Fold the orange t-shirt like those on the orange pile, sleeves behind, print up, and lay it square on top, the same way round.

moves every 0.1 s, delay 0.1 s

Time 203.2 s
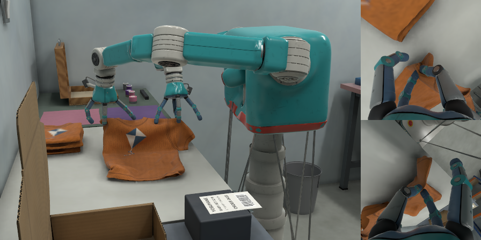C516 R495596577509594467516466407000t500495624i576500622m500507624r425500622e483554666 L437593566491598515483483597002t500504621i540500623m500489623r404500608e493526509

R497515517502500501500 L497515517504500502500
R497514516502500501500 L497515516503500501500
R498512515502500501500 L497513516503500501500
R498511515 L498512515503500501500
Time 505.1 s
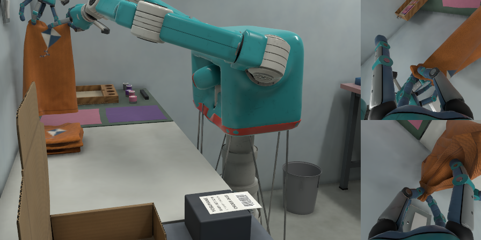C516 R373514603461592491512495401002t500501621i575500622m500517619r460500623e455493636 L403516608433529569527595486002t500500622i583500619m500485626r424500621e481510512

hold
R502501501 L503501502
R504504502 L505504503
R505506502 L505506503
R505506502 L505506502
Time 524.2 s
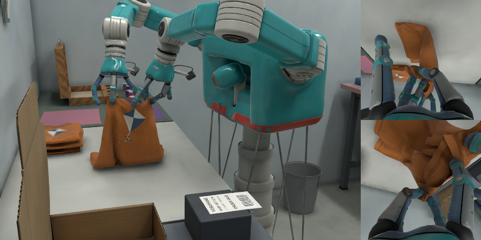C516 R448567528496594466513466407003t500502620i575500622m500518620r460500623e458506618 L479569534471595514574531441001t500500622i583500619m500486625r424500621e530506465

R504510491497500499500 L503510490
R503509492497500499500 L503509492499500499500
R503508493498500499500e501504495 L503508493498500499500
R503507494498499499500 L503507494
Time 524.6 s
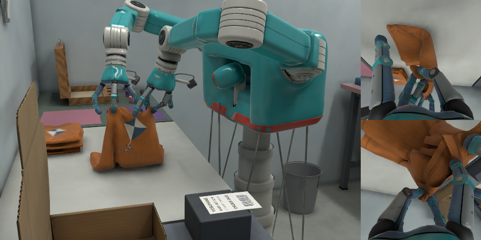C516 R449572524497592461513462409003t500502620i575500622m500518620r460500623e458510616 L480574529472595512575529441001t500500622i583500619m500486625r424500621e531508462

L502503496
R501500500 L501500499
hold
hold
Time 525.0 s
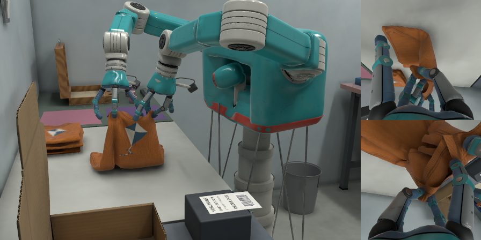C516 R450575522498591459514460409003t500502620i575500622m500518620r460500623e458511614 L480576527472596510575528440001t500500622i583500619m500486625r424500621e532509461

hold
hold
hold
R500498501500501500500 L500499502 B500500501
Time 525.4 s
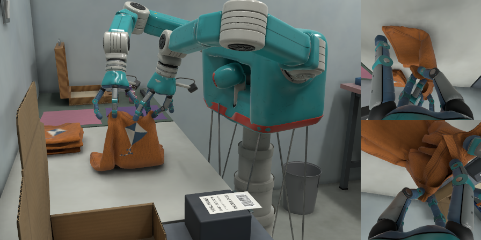C516 R450575522498591459513460409003t500502620i575500622m500518620r460500623e458511614 L480576528472596510575528440001t500500622i583500619m500486625r424500621e532509461

R500498502 B501500503
R501498503 L501498502500501500500 B501500506
R501499503 L501498502 B501500510
R502498504500501500500 L502498503 B501500513
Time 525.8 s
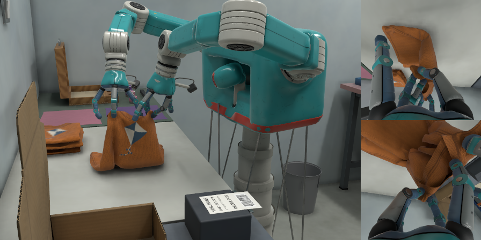C516 R450575522498591460513460409003t500502620i575500622m500518620r460500623e457511614 L480576528473596511575528440001t500500622i583500619m500486625r424500621e531509461

R501498506 L501498504500501500500 B502501515
R499499508500502500500 L500499506500502500500 B502501516
R498499509 L498499507500502500500 B502502517
R498498512500503500500 L498499509500503500500 B503503518
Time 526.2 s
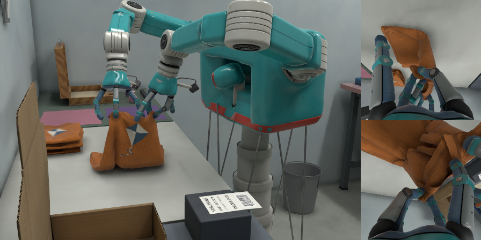C516 R451575521499591460515460410003t500502620i575500622m500518620r460500623e455510612 L481576526472596510576528442001t500500622i583500619m500486625r424500621e535509461

R498498513500504500500 L498498510500503500500 B503504519
R496499515500504500500 L497499511500503500500 B503504519
R496499516500503500500 L497498512500504500500 B503505520
R496498517500504500500 L497498512500504500500 B504506520
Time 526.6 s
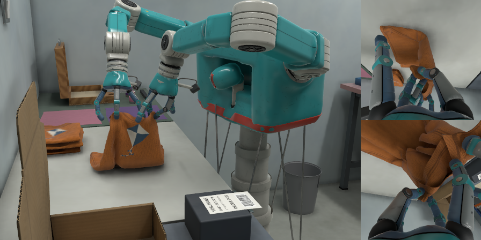C516 R452575519499592460516460410003t500502620i575500622m500518620r460500623e450508611 L482576525472596510577528443001t500500622i583500619m500486625r424500621e537510462

R496498517500504500500 L497498513500504500500 B504507522
R496499517500504500500e498492514 L496499513500505500500 B504508521
R496499518500504500500 L496499514499505500500 B504509522
R496497518500504500500 L496498513499504500500 B505510522
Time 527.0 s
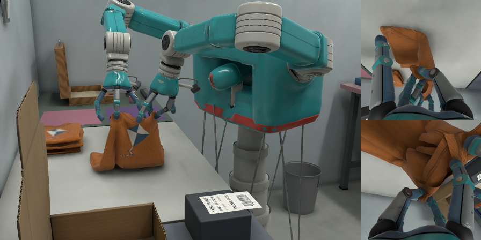C516 R452575519500591460517460410003t500502620i575500622m500518620r460500623e445505609 L482576525473596510577528443001t500500622i583500619m500486625r424500621e540511464

R495498518500505500500 L496498513500504500500 B505511523
R495499517500505500500 L496499512500504500500 B505512521
R496499517500504500500 L497499513500504500500 B506513522
R496498517500504500500 L497498513500504501500 B507514521
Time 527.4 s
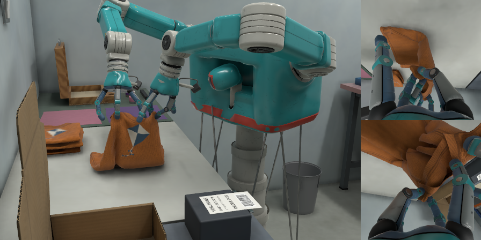C516 R452575519500591460517460410003t500502620i575500622m500518620r460500623e440503608 L483576525473596509578528443001t500500622i583500619m500486625r424500621e543511466

R495499516500504500500 L496499512500505500500 B506515517
R494499517500504500500 L495499512500505500500 B506516514
R496497518500504500500 L496498513500504500500e492498508 B506516517
R498498513500504500500 L497498510500503500500 B505517513
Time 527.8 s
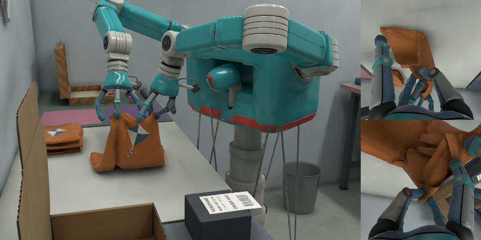C516 R452575519500591459517460410003t500502620i575500622m500518621r460500623e435501606 L483576526472596509577528443001t500500622i583500619m500486625r424500621e545512467

R497499512500503500500 L498499509500503500500 B505518512
R497498511500502500500 L498498508 B505518513
R498499508500502500500e500495506 L498498506500502500500 B504519509
R498499508500502500500e500496506 L498499506500502500500 B504519507
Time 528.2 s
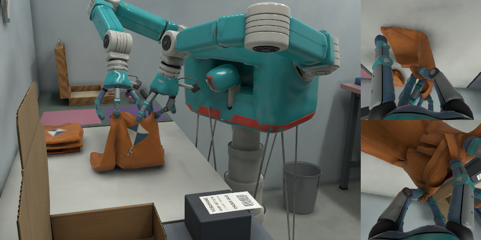C516 R452575520500591459516460410003t500502620i575500622m500518621r460500623e432500606 L482576526472596510577528443001t500500622i583500619m500486625r424500621e545511469

R499498507500502500500 L499499506500502500500 B503519507
R499499505 L500499503
R499498504500501500500 L500498503500501500500
R499498503 L499498502
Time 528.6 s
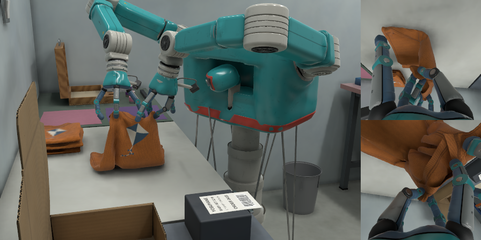C516 R451575521499591460514460409003t500502620i575500622m500518621r460500623e432499607 L482576527473596510576528442001t500500622i583500619m500486625r424500621e545511470

hold
hold
L501499501
hold
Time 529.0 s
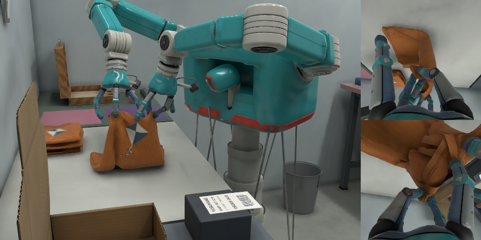C516 R451575522499592460514460409003t500502620i575500622m500518621r460500623e431499607 L481576527473596511576528441001t500500622i583500619m500486625r424500621e545511470

hold
R502499496 L502499496499499499500 B500500500
R503499491 L503499491498498499500
R504499488 L504498487497498499500
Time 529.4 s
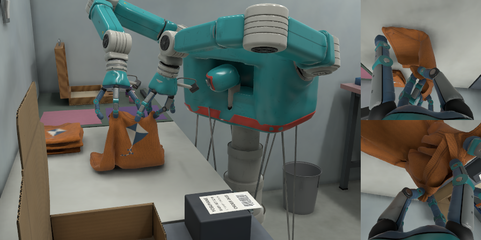C516 R451575521499592460514460409003t500502620i575500622m500518621r460500623e432499606 L482576527473596510576527442001t500500622i583500619m500486625r424500621e545511470

R501500486501500500500 L502499487497498499500
R501501485 L502501486497497498500
R504500485 L503501485497497498500
R505501484500500501500 L504501484496497498500
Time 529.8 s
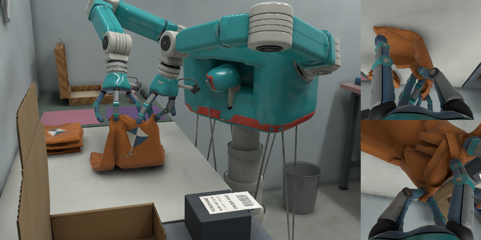C516 R452575515499592461514461409003t500502620i575500622m500518621r460500623e433501600 L483577521475597505579523443001t500500622i583500619m500486625r424500621e547511469

R504503483501500501500 L505502483496497498500
R503504482 L504503482496496498500
R504503481 L504504482495496497500
R505503481500499500500 L505505482495496497500
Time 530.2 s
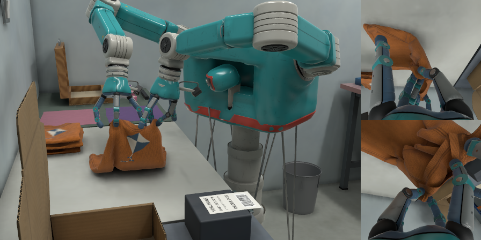C516 R453577507499592462515462408003t500502620i575500622m500518621r460500623e435503592 L484578512478597499582518446001t500500622i583500619m500486625r424500621e549510467

R505505481501499500500e509506480 L505505482495496498500
R505506481 L505506480496495498500
R505507480 L505507480498495498500
R505509480501500500500 L505509481499496498500
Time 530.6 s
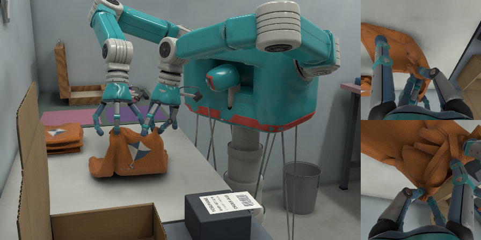C516 R455580498499593463515464408003t500502620i575500622m500518620r460500623e439506584 L486581504482598490586511451001t500500622i583500619m500486625r424500621e551510465

R505511480501499500500 L505511481499495498500
R505513481 L505513481499495499500
R504514482501500500500 L504515483499496499500
R504515483 L504516484499496499500
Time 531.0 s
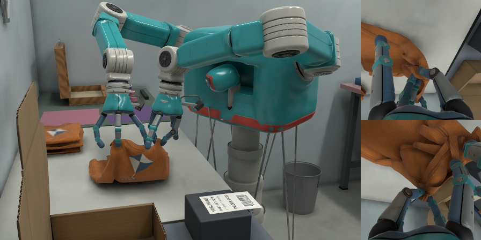C516 R457585489500593464516465408003t500502620i575500622m500518620r460500623e442513575 L487587495485598488590509457001t500500622i583500619m500486625r424500621e553513463

R505516484 L504516484499495499500
R504516486500500500500 L504516485499495498500
R503514488 L504515488499497498500
R502508493500500500500 L502508494
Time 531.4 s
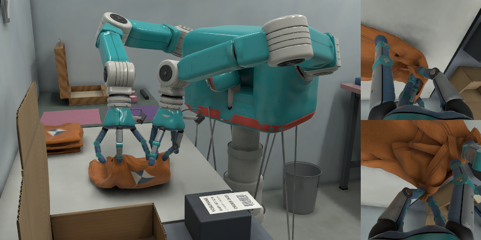C516 R458593482500594466516466407003t500502620i575500622m500518620r460500623e447520568 L489594488488598486593506463001t500500622i583500619m500486625r424500621e555518461

L501501499500499500500
R501498501500500500500
hold
hold
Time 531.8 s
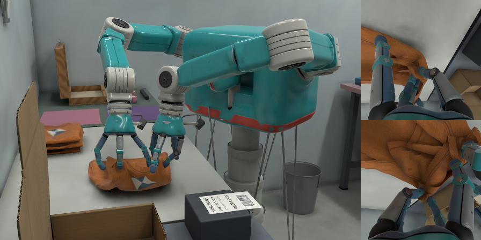C516 R459595480500594466516467407003t500502620i575500622m500518620r460500623e448523566 L489597486489598486593505464001t500500622i583500619m500486625r424500621e555519460

R502506496 L501506496
R503513492 L503513492499500499500e500505499
R503515490 L503516490499500498500
R502514491 L502514491499500498500
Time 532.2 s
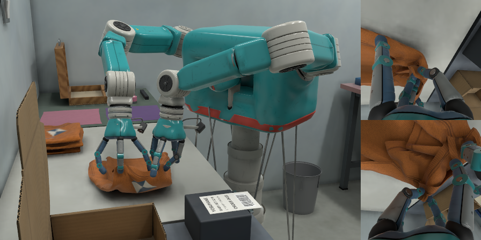C516 R459598478500594466516467407003t500502620i575500622m500518620r460500623e450526565 L490600484489598485593505464001t500500622i583500619m500486625r424500621e555520460

R503514493e510511492 L503514493
R503513494 L503513494500500499500
R502511494 L502512494
R502512495 L502512495499499499500
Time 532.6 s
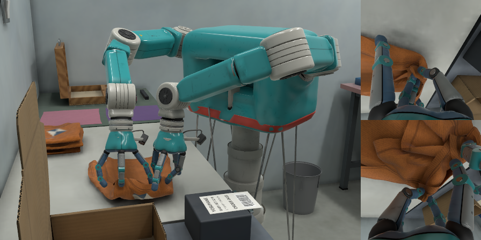C516 R460605475500594466516467407003t500502620i575500622m500518620r460500623e454531561 L491607481492599485593502464001t500500622i583500619m500486625r424500621e555524459

R502511497 L502511497499499498500
R502508497 L501508498
R501504499 L501504499
hold
